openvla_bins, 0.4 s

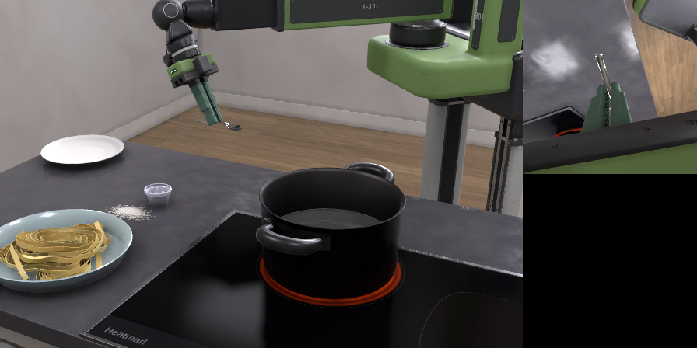R -108 -127 1587, 40 92 5, 62 -31 72, 6. Camera 624, 0 -92 -39

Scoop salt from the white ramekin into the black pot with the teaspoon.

128 123 126 130 127 130 0
